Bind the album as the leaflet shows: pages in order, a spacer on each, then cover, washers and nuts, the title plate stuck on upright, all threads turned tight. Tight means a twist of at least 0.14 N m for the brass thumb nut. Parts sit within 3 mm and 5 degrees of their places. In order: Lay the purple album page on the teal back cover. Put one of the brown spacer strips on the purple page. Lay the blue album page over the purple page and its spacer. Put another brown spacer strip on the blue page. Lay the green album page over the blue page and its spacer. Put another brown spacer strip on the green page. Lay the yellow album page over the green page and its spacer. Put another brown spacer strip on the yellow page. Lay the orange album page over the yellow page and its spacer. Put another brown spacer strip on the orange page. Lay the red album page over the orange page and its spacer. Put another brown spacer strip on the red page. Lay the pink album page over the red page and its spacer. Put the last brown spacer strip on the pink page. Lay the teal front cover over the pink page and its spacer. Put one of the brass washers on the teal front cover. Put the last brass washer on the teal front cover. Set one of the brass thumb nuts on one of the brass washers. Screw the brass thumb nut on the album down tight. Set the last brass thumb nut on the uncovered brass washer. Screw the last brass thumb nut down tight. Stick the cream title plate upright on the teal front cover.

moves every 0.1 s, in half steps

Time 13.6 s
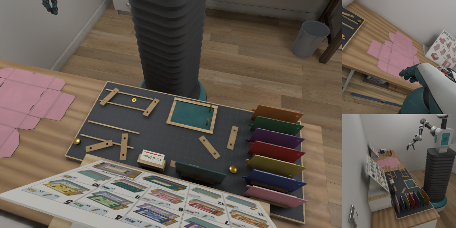C558 R394623457500600500448500414096t515488623i521606624m504606625r487607622l472604602e378527537

R503498499
hold
Ri501500500r500489501l500498501
Ri502500500m501500500r500458494l502476507
Ri502500500m502500500r502437467l506446496
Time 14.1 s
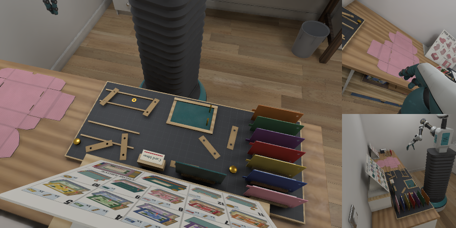C558 R394623457500600500448500414096t515488623i522605624m504606625r487589622l472597606e378528537

Rm502500500r503450448l507440468
Rl505463455
Rl501490465
Rl500500486
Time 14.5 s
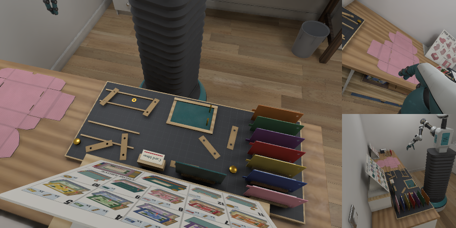C558 R394623457500600500448500415096t515488623i523606624m506606625r490539571l478538564e378528537

Rr500501495l500501494
B500500502
B501500507
B501499514
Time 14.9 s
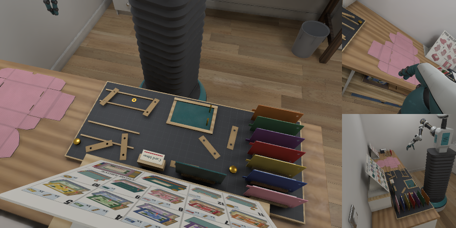C558 R395623455500600500449500414096t515488623i523606624m506606625r490540566l479539560e378528536

B502499522
B503499530
B504498537
B504498543
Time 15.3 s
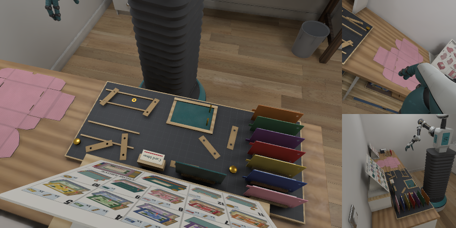C558 R399623446500600500457500410096t515488623i523606624m506606625r490540566l479539560e375528526

B504498549
B505498556
B506497562
B506497568
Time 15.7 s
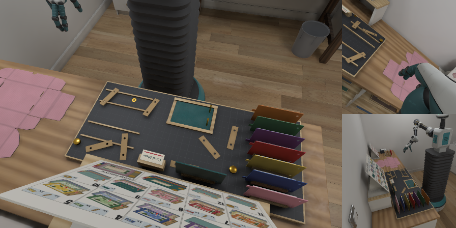C558 R409623429500600500473500404096t515488623i523606624m506606625r490540566l479539560e372527506

B506497572
B507497577
B508497580
B508497583
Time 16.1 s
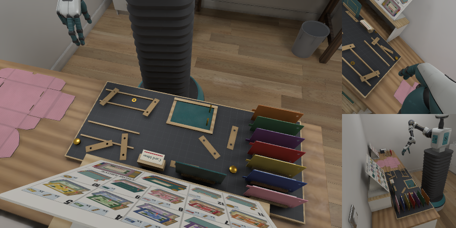C558 R423623413500600500492500400096t515488623i523606624m506606625r490540566l479539560e373527477

B508497585
B508496586
B508496588
B508497588
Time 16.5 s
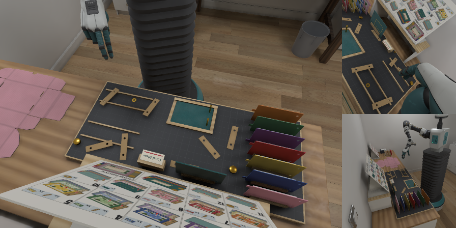C558 R446623396500600500517500401096t515488623i523606624m506606625r490540566l479539560e381527446

B508497587
B508497587
B508496585
B508496584
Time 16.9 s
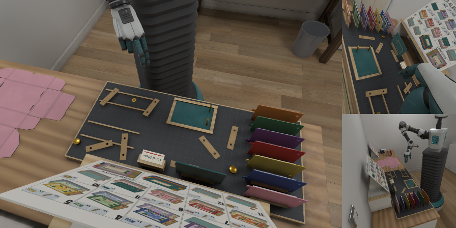C558 R476623384500600500544500410096t515488623i523606624m506606625r490540566l479539560e398527417

B507497580
B507497577
B506497572
B506497568
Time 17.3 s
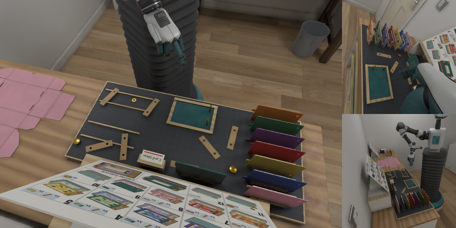C558 R501623381500600500562500422096t515488623i523606624m506606625r490540566l479539560e418527396

B506498562
B505498556
B505498551
B504498545
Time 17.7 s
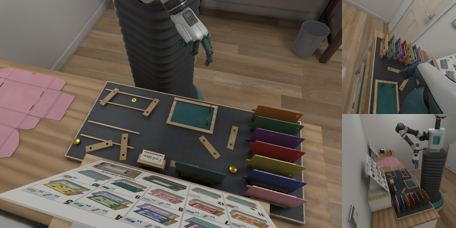C558 R520623383500600500574500433096t515488623i523606624m506606625r490540566l479539560e436527383

B503498538
B502499531
B502499523
B502499516
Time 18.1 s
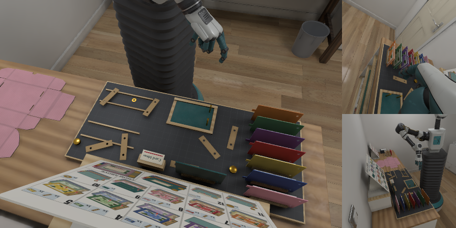C558 R528623384500600500579500439096t515488623i523606624m506606625r490540566l479539560e446527378

B501499508
hold
hold
hold
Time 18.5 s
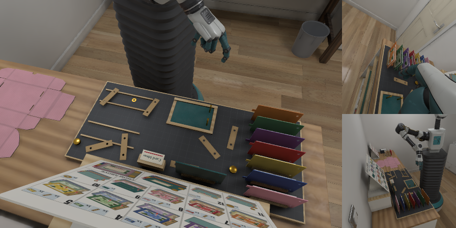C558 R530623385500600500580500440096t515488623i523606624m506606625r490540566l479539560e448527377

hold
hold
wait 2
R503494497498502499500
R505490491497502497500
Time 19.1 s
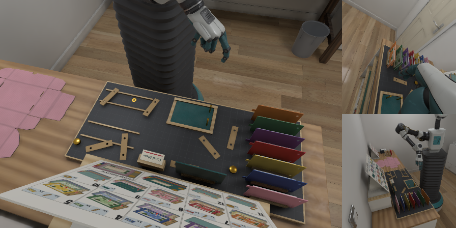C558 R530622384500600500579500439096t515488623i523606624m506606625r490540566l479539560e448527377

R507486481496504494500
R509482471495506490500
R510476463494508487500
R510470455493510485500
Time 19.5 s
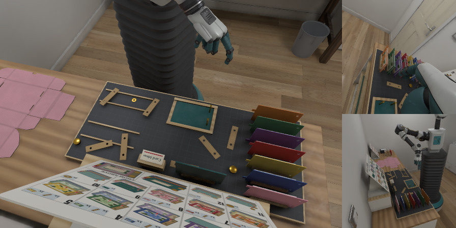C558 R532619378507600496577492436096t515488623i523606624m506606625r490540566l479539560e443530377

R511466448491512484500
R508462439489514483500
R506460432490518481500
R502456426489520479500
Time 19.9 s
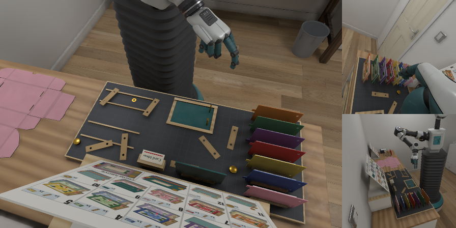C558 R533612365518598489568479430096t515488623i523606624m506606625r490540566l479539560e435536377

R497454422488520476500
R490454417488522476500
R484456413488526476500
R477458412490528475500
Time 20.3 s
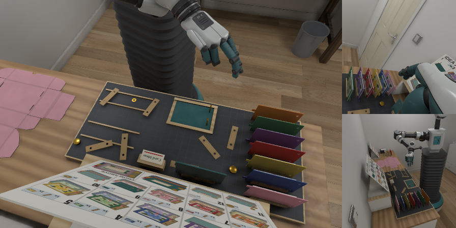C558 R531603348530593477552464422096t515488623i523606624m506606625r490540566l479539560e425548379

R473464413490528475500
R468470415492528476500
R464478418494530476500
R461486421496532477500
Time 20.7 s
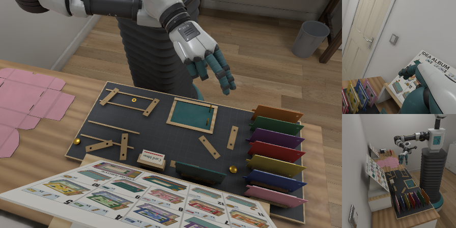C558 R524598331540586467529454416096t515488623i523606624m506606625r490540566l479539560e418567382

R462496426498532478500e497610526
R461506432500530478500e508618524
R466516438503530480500e521618529
R471526446505530481500
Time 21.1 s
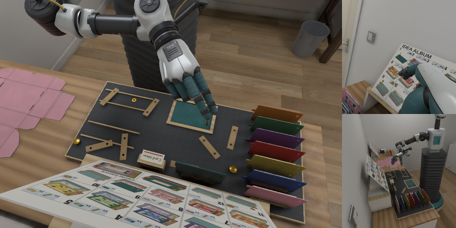C558 R517599318544581460508452413096t515488623i523606624m506606625r490540566l479539560e420587387

R478536456509528482500
R488544463511526483500
R498548471512524485500
R507556481514522486500
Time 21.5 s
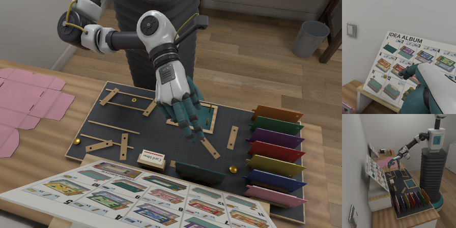C558 R514609310546578458485460410096t515488623i523606624m506606625r490540566l479539560e430607393

R517558489516518487500
R527558497518516487500
R537556505517512489500
R544554512518510492500
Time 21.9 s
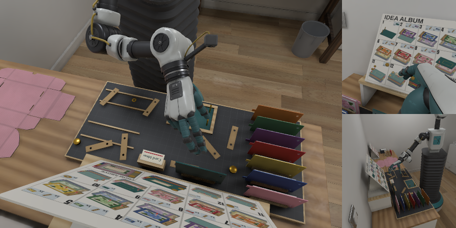C558 R520621309548579463474472408096t515488623i523606624m506606625r490540566l479539560e445620399

R551550517518508492500
R554544520517506494500
R557540525515502495500
R558536528515502495500
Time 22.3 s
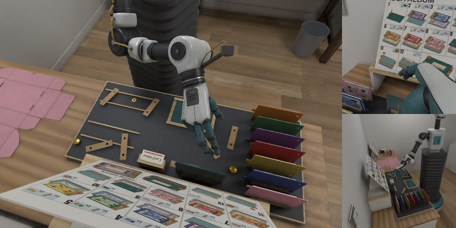C558 R530630313551581470470484406096t515488623i523606624m506606625r490540566l479539560e460627404

R556530527515500495500
R554522527512500496500
R548518526510498497500
R541512526510498497500
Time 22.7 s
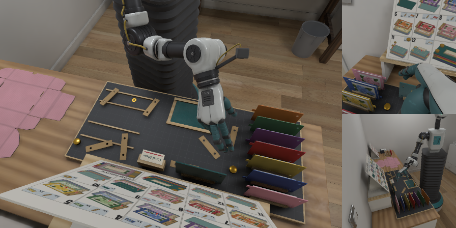C558 R540635318553582476469492405096t515488623i523606624m506606625r490540566l479539560e472630409

R535508522508498496500
R527504519505498498500
R520502514
R512500509502500501500
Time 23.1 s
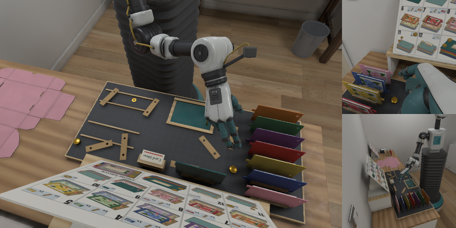C558 R545637321554582480470496405096t515488623i523606624m506606625r490540566l479539560e478630411

hold
hold
R499496504
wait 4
R500494506
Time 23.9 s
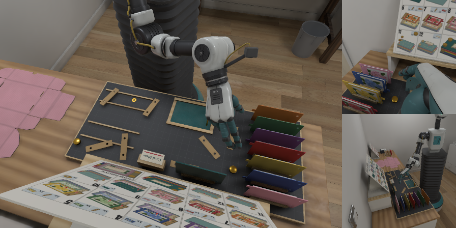C558 R546637321554582481470497405096t515488623i523606624m506606625r490540566l479539560e478630411

R500492506
hold
hold
hold
R514506509t500504501i500494501m500495500
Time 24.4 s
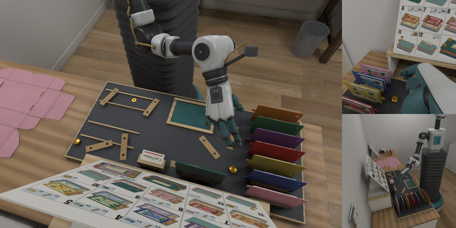C558 R546637322554582481470497405096t515488623i523605624m506606625r490540566l479539560e479630411

R527516519t500512501i500485501m500488500
R547528528501498498500t500512501i500486501m500488500
R556534534t500513500i501489500m500488500
R561540536t500512500i501489500m500488500
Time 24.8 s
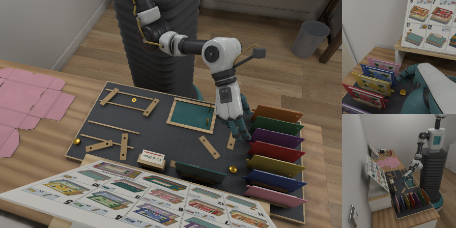C558 R555643327555582482471498404071t515503624i524588626m506591625r490540566l479539560e485632416

R559540535500498500500t500513500i500489500m500488500
R550536532t500513500i500489500m500488500
R538530525t500511500i500488500m500488500
R519516513t500510500i500487500m500488500
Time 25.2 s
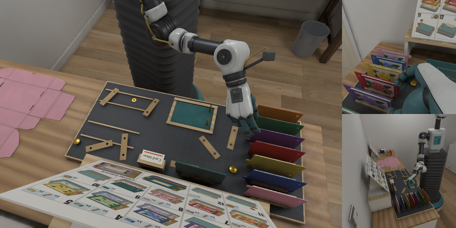C558 R564650332555582482472498404040t515518624i524573626m506575625r490540566l479539560e492632423

Rt500509500i500488500m500488500
R499496502t500510500i500494500m500495500
Rt500503500i500497500m500495500
Rt500504500m500496500
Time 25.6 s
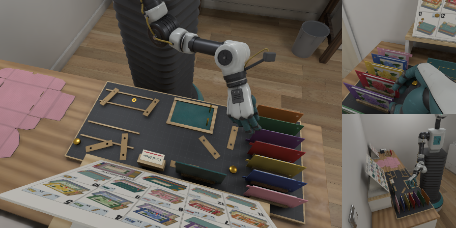C558 R564651332555582482472498404023t515527625i524564626m506567626r490540566l479539560e493632423

R500496504t500504499i499497499m500497499
Rt500503500i500499500m500499500
hold
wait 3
R504502500
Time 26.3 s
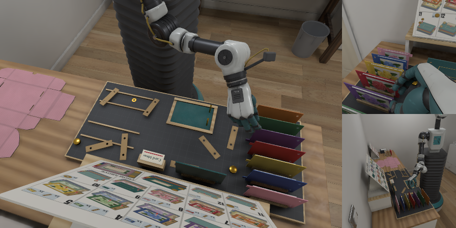C558 R565651332555582482472498404018t515530625i524563626m506564626r490540566l479539560e493632423

R509510499
R516520497
R518526496
R521530495
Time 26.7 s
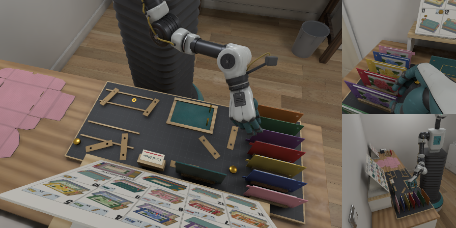C558 R567654331555582482472498404018t515530625i524563626m506564626r490540566l479539560e495631423

R519528494
R517522496
R513516499500500500500
R507508503
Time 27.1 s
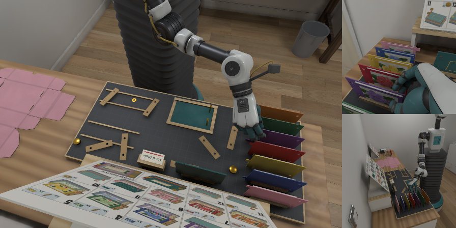C558 R571660330555582482472498404018t515530625i524563626m506564626r490540566l479539560e497629422

hold
hold
R499496502
Rt500505500i500494500m500495500
hold
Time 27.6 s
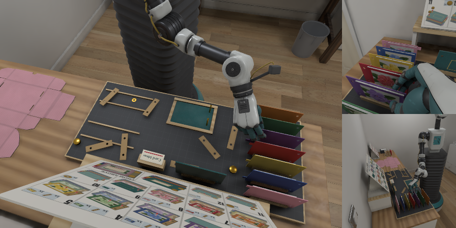C558 R571661330555582482472498404016t515531625i524562626m506563626r490540566l479539560e498629422

Rt500505500i500493500m500494500
Rt500505500i500493500m500494500
Rt500505500i500493500m500494500
Rt500505500i499497499m500494500
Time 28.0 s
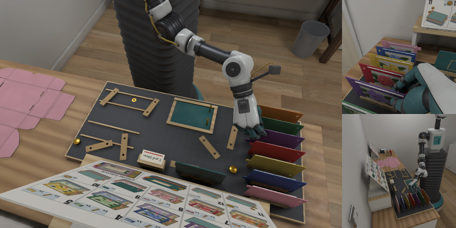C558 R571660330555582482472498404003t515537625i525554627m506555626r490540566l479539560e498629422

Rt500503499i499495498m500499499
Rt500508497i499495498m500498498r500500498l500500499
Rt501512495i499494497m500496496r500500497l501500497
Rt501513495r500500497
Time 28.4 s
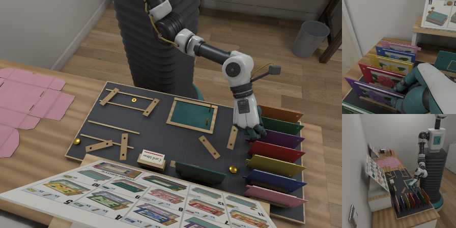C558 R571660329555582482472498404001t515537625i524552626m506553624r490540564l479539558e498629422

Rm500497498r500500497l501501497
Rt501512496r500500497
R500488504499500497500t501511496r500500497l500500498
R499478504498500495500m499498499r500500497l500500498
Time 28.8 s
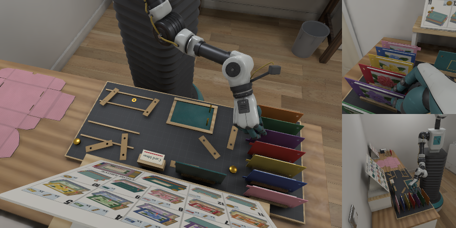C558 R571660329555582482472498404001t515537624i524552626m507554624r490540561l479540555e498629422

R499464504497500490500l500500498
R498448506495498490500i498495498r500501497l500501498
R495448507t501511497m500499500l500501498
R499456504499500497500
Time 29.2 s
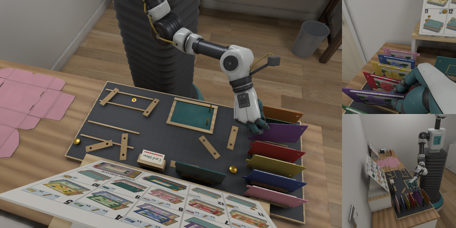C558 R571652330559578481472498404001t514536624i523550625m506555625r490541557l479541552e496630423

R500472500t503511497i500498499m500497499r499501499l500501498
hold
hold
Ri499499499r500502499
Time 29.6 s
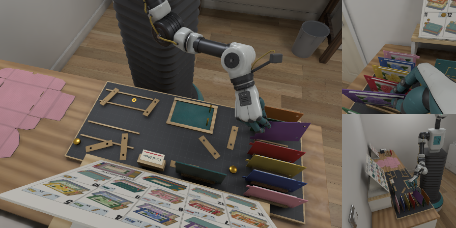C558 R571650330559578481472498404001t514536625i524550625m506555625r490541557l478542551e497630422

hold
R491490501503500497500
R480480497510500495500
R462466492522500493500
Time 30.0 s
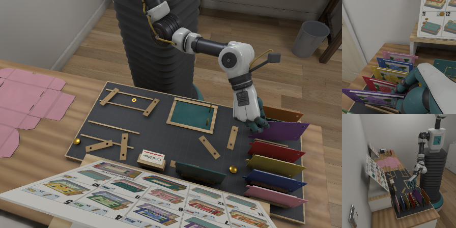C558 R569648329561578484471503404001t514536625i523550626m506555625r490543556l478542551e495630421

R452454493531496490500
R445446499538492491500
R443444511540488491500t504511496
R443448521539484493500
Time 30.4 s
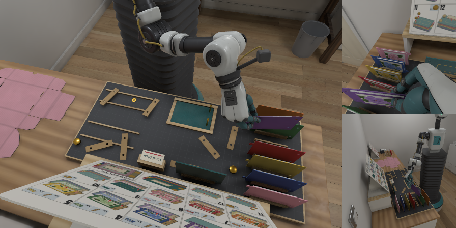C558 R560640329566575503476524406001t514537624i523550626m506555625r490543556l478542551e486628410

R441456527540482496500
R439464531541484498500
R436472529542486501500
R433486526542490503500
